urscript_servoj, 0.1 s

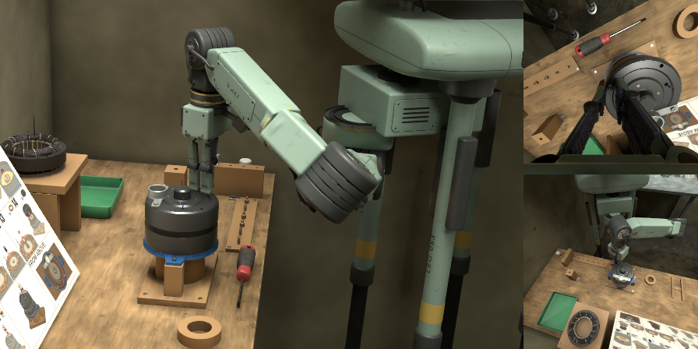R joints -63 103 53 130 55 107 151, 511 -30 182, 0 0 -100, 75 66 0, 14. Torso joints 598. Base. Camera 954 1372 768, -34 -87 -36, -94 34 6
servoj([-1.0930, 1.8009, 0.9228, 2.2702, 0.9542, 1.8749, 2.6338])
rq_move(225)
set_torso([0.598])
set_base([0.000, 0.000, 0.0000])

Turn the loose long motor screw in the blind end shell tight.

servoj([-1.1646, 1.8866, 0.9565, 2.2690, 0.9244, 1.7902, 2.3235])
set_base([0.000, 0.000, -0.0002])
